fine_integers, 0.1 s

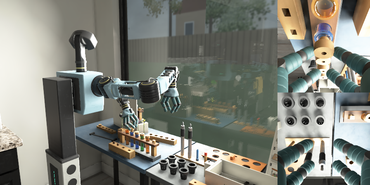R 383 -419 340, 0 1 -100, 0 100 1, 28, tips 18 -23 131, 19 22 131, -19 22 131, -19 -22 131. L 357 -121 169, -2 -50 -86, 100 0 -2, 23, tips 18 20 131, 19 -19 131, -19 -12 129, -19 12 128. Base. Camera -636 -1184 673, 69 70 -18, 71 -71 -2
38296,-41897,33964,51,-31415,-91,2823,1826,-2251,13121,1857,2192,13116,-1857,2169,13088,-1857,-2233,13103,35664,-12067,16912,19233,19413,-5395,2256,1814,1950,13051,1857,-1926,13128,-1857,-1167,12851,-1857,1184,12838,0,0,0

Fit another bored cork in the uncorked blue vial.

38302,-41889,33964,50,-31415,-79,2865,1815,-2269,13122,1857,2199,13112,-1857,2216,13082,-1857,-2289,13110,35659,-12095,15554,19229,19411,-5398,757,1815,1438,12893,1857,-1067,12884,-1857,-1136,12839,-1857,1155,12827,5,1,0
